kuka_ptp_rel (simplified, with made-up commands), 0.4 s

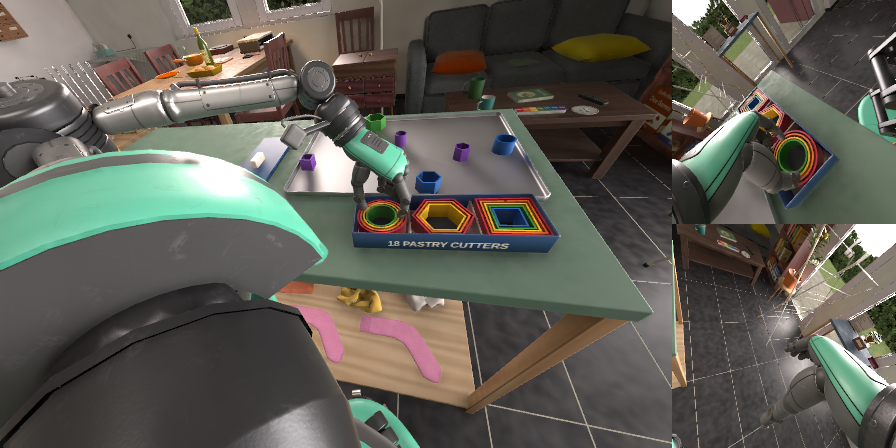R joints 132 56 -69 96 -91 108 -141, 461 -259 366, -1 0 -100, 100 0 -1, 96, tips 15 -12 123, 21 106 124, 4 106 125, -13 107 122, -28 104 102. L joints 73 115 -64 131 128 -59 -51, 334 325 54, -1 -1 -100, -51 86 -1, 38, tips 15 -11 124, 14 -81 126, 6 -45 62, -10 -43 56, -22 -42 51. Torso joints 209. Base. Head 57 40. Camera 118 71 355, 30 64 -70, 83 -54 -14

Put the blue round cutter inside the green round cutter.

L: PTP_REL {A1 0.30, A2 -0.11, A3 0.94, A4 -0.17, A5 0.34, A6 -0.89, A7 0.62}
L: GRIP(40.4)
L: SET_index({index_x 0.0, index_y -1.0, index_z 0.0})
L: SET_middle({middle_x 0.0, middle_y 1.0, middle_z 7.4})
L: SET_ring({ring_x 0.2, ring_y 2.1, ring_z 5.6})
L: SET_little({little_x 0.1, little_y 1.6, little_z 4.6})
